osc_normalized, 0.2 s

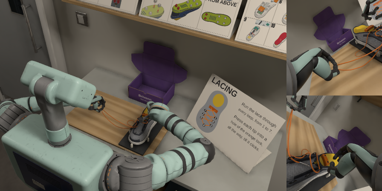R 546 -12 138, 20 19 -96, 76 59 28, 3, tips 15 28 90, 15 51 92, 5 36 62. L 463 217 127, 14 -24 -96, -99 -3 -14, 0, tips 15 -34 91, 16 -43 93, 5 -38 52. Base. Camera -366 -492 1150, 66 37 -65, 49 -87 0

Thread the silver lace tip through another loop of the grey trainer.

[0.000, 0.000, 0.000, 0.000, 0.000, 0.000, 0.92, 0.000, 0.000, 0.000, 0.000, 0.000, 0.000, 0.000, 0.000, 0.000, 0.000, 0.000, 0.000, 0.000, 0.000, 0.000, 0.99, 0.000, 0.000, 0.000, 0.000, 0.000, 0.000, 0.000, 0.000, 0.000, 0.000, 0.000, 0.000]
